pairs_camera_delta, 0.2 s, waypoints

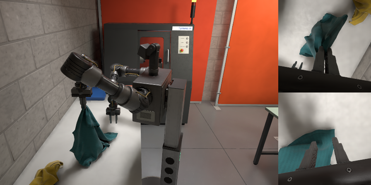R -210 243 1543, -1 95 33, 100 2 -2, 34. L -337 85 1136, -1 92 39, -100 0 -1, 4. Base. Camera 934, 1 -92 -39

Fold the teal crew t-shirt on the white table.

R: position x=+10 y=+28 z=-5 rotation rx=+2.0 ry=+2.3 rz=+1.1 | L: position x=+0 y=+0 z=-1 grip=+1 | base forward=+0 left=+0 turn_left=+0.0
